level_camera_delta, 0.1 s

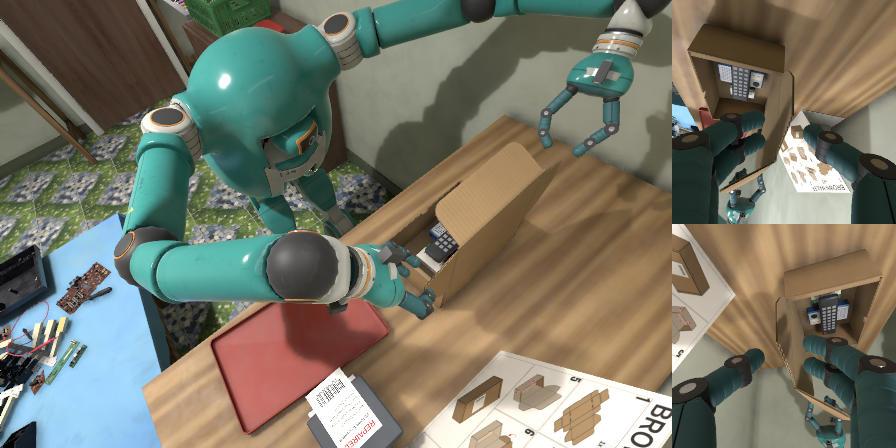R 50 473 215, 55 79 26, -43 0 90, 34, tips 0 -26 145, 12 25 146, -12 25 147. L 348 470 463, -37 78 -50, 80 0 -60, 33, tips 0 26 145, 12 -25 147, -12 -25 147. Base. Camera 1523, -13 81 57, 99 16 0

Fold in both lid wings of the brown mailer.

R514523508500500500492t500504500i500496500m500495500 L491523485500500500491t500496500i500505500m500505500 B500500500
